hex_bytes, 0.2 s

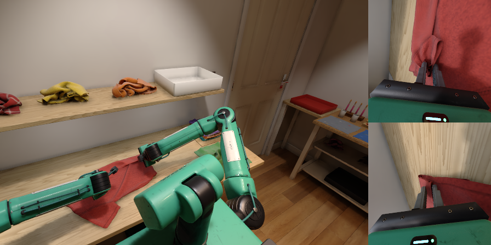R -198 728 806, -44 71 54, 46 70 -55, 15. L -392 723 588, -52 71 48, 53 70 -48, 15. Base. Camera 757, 3 51 86, 100 -7 0

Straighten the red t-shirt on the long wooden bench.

80382F775800800800DD27FB834774800800800DC4800800800
